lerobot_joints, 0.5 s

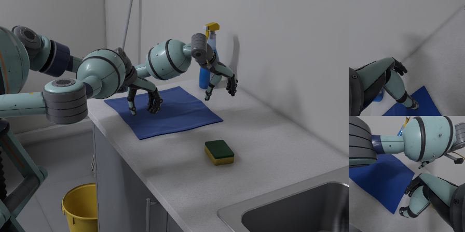R joints 93 -19 -92 80 -117 65 -124, 417 314 104, 0 0 -100, 65 76 0, 40, tips 15 19 124, 21 74 125, 4 74 125, -12 75 122. L joints 51 39 -15 79 12 -99 35, 630 517 103, -10 10 -99, -72 -70 0, 86, tips 15 4 125, 21 -97 125, 4 -97 125, -13 -98 121. Torso joints 419. Camera 880 -994 807, -23 86 -46, 96 28 3
{"right_j1.pos": 93.5, "right_j2.pos": -18.5, "right_j3.pos": -92.3, "right_j4.pos": 79.5, "right_j5.pos": -117.0, "right_j6.pos": 64.5, "right_j7.pos": -123.7, "right_grip.pos": 41, "right_thumb_x.pos": 15.1, "right_thumb_y.pos": 19.2, "right_thumb_z.pos": 124.2, "right_index_x.pos": 21.0, "right_index_y.pos": 73.9, "right_index_z.pos": 125.4, "right_middle_x.pos": 4.1, "right_middle_y.pos": 74.1, "right_middle_z.pos": 125.1, "right_ring_x.pos": -12.4, "right_ring_y.pos": 74.9, "right_ring_z.pos": 121.7, "left_j1.pos": 51.1, "left_j2.pos": 39.4, "left_j3.pos": -15.3, "left_j4.pos": 79.4, "left_j5.pos": 11.9, "left_j6.pos": -99.4, "left_j7.pos": 34.9, "left_grip.pos": 90, "left_thumb_x.pos": 15.1, "left_thumb_y.pos": 3.7, "left_thumb_z.pos": 124.6, "left_index_x.pos": 20.8, "left_index_y.pos": -97.3, "left_index_z.pos": 125.5, "left_middle_x.pos": 3.7, "left_middle_y.pos": -97.4, "left_middle_z.pos": 125.4, "left_ring_x.pos": -12.6, "left_ring_y.pos": -97.7, "left_ring_z.pos": 121.4, "t1.pos": 419.0}

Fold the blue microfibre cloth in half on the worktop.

{"right_j1.pos": 94.0, "right_j2.pos": -18.6, "right_j3.pos": -91.9, "right_j4.pos": 79.3, "right_j5.pos": -116.4, "right_j6.pos": 64.8, "right_j7.pos": -124.1, "right_grip.pos": 42, "right_thumb_x.pos": 15.3, "right_thumb_y.pos": 19.4, "right_thumb_z.pos": 125.1, "right_index_x.pos": 21.0, "right_index_y.pos": 74.7, "right_index_z.pos": 125.6, "right_middle_x.pos": 4.0, "right_middle_y.pos": 74.1, "right_middle_z.pos": 125.2, "right_ring_x.pos": -12.4, "right_ring_y.pos": 75.3, "right_ring_z.pos": 121.7, "left_j1.pos": 51.7, "left_j2.pos": 39.3, "left_j3.pos": -15.4, "left_j4.pos": 79.3, "left_j5.pos": 11.8, "left_j6.pos": -99.8, "left_j7.pos": 34.7, "left_grip.pos": 90, "left_thumb_x.pos": 15.1, "left_thumb_y.pos": 3.7, "left_thumb_z.pos": 124.6, "left_index_x.pos": 20.8, "left_index_y.pos": -97.3, "left_index_z.pos": 125.5, "left_middle_x.pos": 3.7, "left_middle_y.pos": -97.7, "left_middle_z.pos": 125.4, "left_ring_x.pos": -12.6, "left_ring_y.pos": -97.9, "left_ring_z.pos": 121.1, "t1.pos": 369.7}
